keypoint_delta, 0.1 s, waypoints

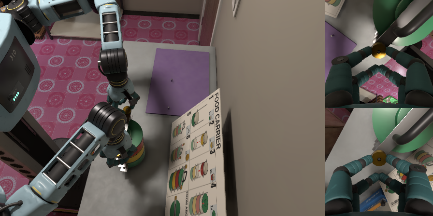R -127 717 294, 0 100 0, 81 0 58, 20, tips 18 -17 130, 19 19 131, -19 5 126, -19 -6 126. L -132 717 484, 0 100 0, -82 0 -58, 20, tips 19 18 130, 19 -18 131, -19 -6 126, -19 6 126. Base. Camera 916, 0 83 55, 100 0 0

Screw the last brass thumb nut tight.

R488501497507500526492500474t501513495i500478490m500493497r500507497 L513501503506499527492499475t500490496i500517493m500503499r500497499 B500499500
